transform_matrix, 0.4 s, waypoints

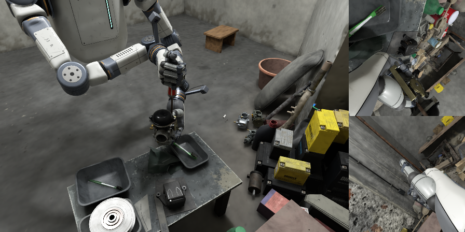R 488 118 627, 87 50 -4, 50 -87 2, 0, tips 66 95 80, 22 43 72, 5 42 73, -11 38 71, -29 46 74. L 442 67 402, 59 -76 26, -31 7 95, 51, tips 12 -12 125, 23 -70 125, 5 -86 126, -17 -84 121, -26 -75 109. Camera 901 -217 916, -64 42 -64, 56 83 -2
right matrix: 0.026 0.496 0.868 0.488 0.036 -0.868 0.495 0.118 0.999 0.019 -0.041 0.627; gripper: 0.000; thumb: 0.066 0.095 0.080; index: 0.022 0.043 0.072; middle: 0.005 0.042 0.073; ring: -0.011 0.038 0.071; little: -0.029 0.046 0.074
left matrix: 0.743 -0.314 0.592 0.442 0.640 0.073 -0.765 0.067 0.197 0.947 0.255 0.402; gripper: 0.051; thumb: 0.012 -0.012 0.125; index: 0.023 -0.070 0.125; middle: 0.005 -0.086 0.126; ring: -0.017 -0.084 0.121; little: -0.026 -0.075 0.109

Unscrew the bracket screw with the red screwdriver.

right matrix: 0.027 0.497 0.867 0.491 0.036 -0.868 0.496 0.118 0.999 0.018 -0.041 0.625; thumb: 0.064 0.096 0.080; index: 0.022 0.044 0.069; middle: 0.005 0.044 0.069; ring: -0.011 0.039 0.067; little: -0.029 0.045 0.073
left matrix: 0.743 -0.314 0.591 0.442 0.640 0.077 -0.765 0.066 0.195 0.946 0.258 0.404; gripper: 0.036; thumb: 0.014 -0.041 0.120; index: 0.020 -0.057 0.122; middle: 0.005 -0.071 0.123; ring: -0.012 -0.079 0.121; little: -0.032 -0.073 0.109
